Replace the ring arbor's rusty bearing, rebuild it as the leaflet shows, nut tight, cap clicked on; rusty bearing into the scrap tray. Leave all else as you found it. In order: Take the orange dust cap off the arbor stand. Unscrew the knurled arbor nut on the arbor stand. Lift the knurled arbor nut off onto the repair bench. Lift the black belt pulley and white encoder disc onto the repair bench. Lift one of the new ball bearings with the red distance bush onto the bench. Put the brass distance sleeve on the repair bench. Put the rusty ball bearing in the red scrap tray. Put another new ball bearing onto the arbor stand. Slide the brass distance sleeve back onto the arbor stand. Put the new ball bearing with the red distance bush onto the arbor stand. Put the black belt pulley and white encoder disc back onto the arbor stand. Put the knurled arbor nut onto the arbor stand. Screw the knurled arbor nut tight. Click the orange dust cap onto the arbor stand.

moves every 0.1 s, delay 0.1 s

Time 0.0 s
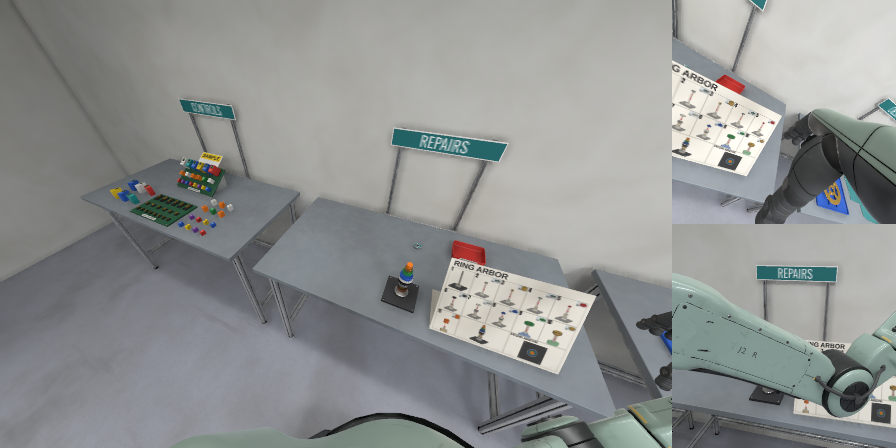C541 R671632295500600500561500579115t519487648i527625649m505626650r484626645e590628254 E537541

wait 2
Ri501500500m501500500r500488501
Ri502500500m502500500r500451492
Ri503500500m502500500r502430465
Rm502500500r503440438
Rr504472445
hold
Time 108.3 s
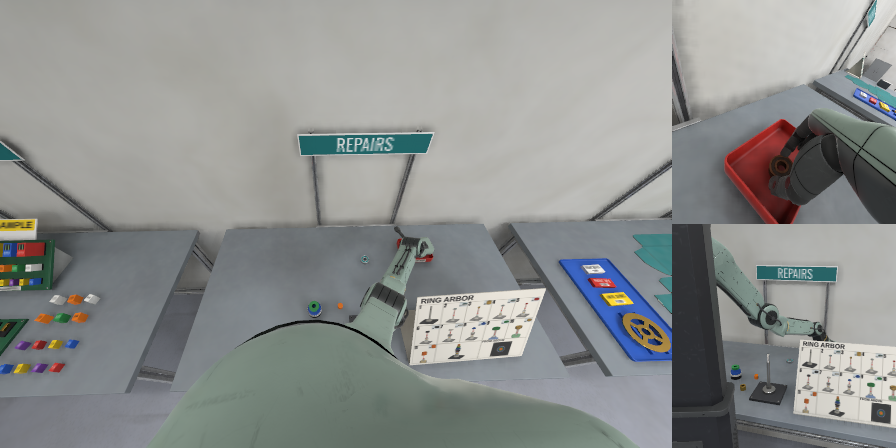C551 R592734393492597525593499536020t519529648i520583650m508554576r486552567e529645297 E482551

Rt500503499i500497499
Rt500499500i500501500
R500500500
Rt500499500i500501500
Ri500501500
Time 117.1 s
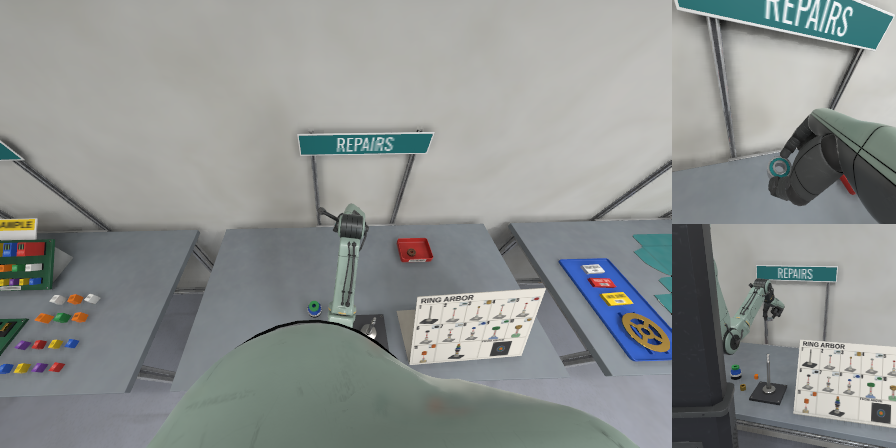C551 R504675387466591525555498583021t519528649i520582650m508554576r486552567e500665269 E482551

B474500500
B466500501
B459500501
R501499498 B452500501
B447500500
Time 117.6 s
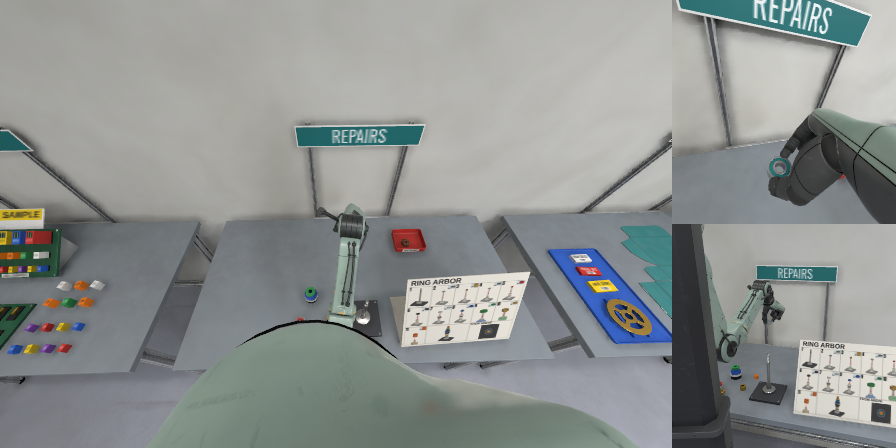C551 R504675388466591525555498583021t519528649i520582650m508554576r486552567e499665270 E482551

B443500500
B441500501
B439500501
Rt502513498 B439500501
B441500501
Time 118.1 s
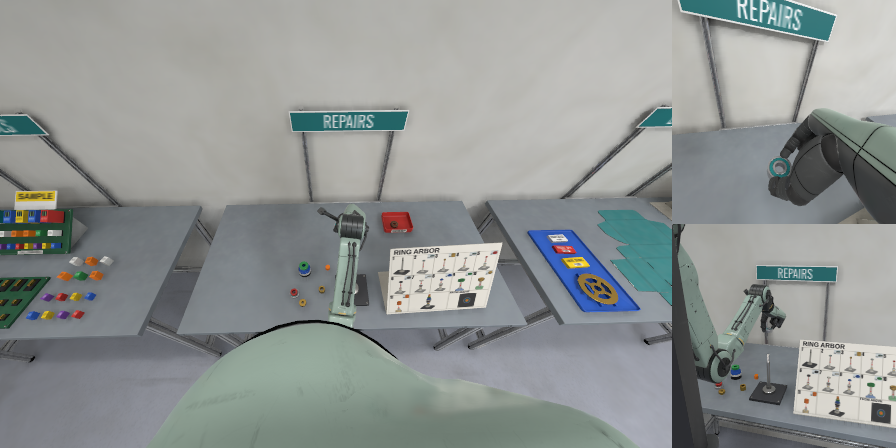C551 R504675388466590525555498583021t520528649i520582650m508554576r486552567e499665270 E482551

B445500501
B449500501
B454500500
B460500500
B468500500
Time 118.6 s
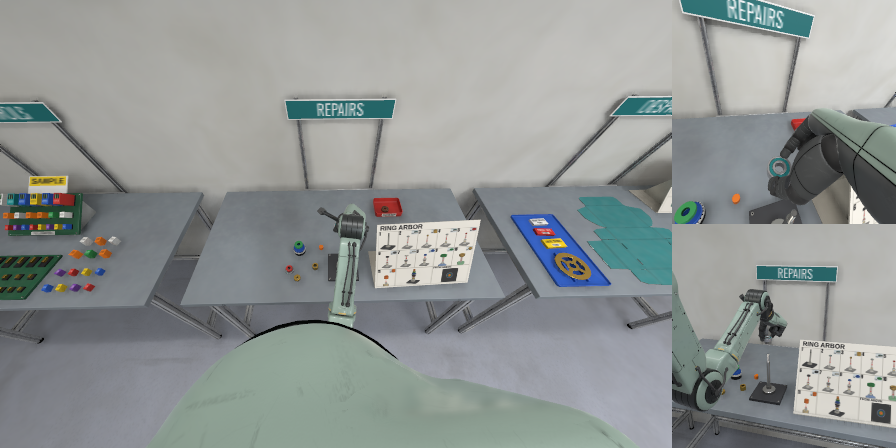C551 R504675388466590525555497583021t520528649i520581650m508554576r486552567e499665270 E482551

B477500501
B486500500
hold
hold
hold
